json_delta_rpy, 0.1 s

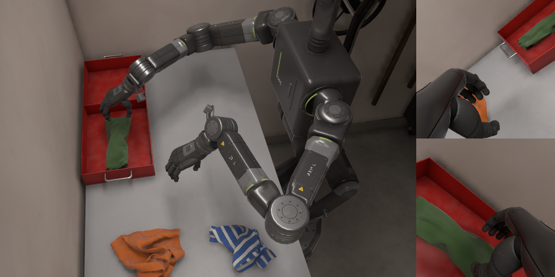R 632 -165 110, 5 0 -100, 100 3 5, 56, tips 15 12 124, 21 83 125, 4 83 125, -13 83 121, -26 82 111. L 426 171 192, 0 0 -100, -100 3 0, 47, tips 15 -16 124, 21 -78 125, 4 -78 125, -13 -78 122, -28 -80 110. Base. Camera 488 869 1234, -12 -61 -79, -98 18 0

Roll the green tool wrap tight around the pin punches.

{"right": {"position": {"x": -2.7, "y": -12.8, "z": -7.4}, "rotation": {"roll": 0.1, "pitch": -0.4, "yaw": 0.5}}, "left": {"grip": 0.48}}
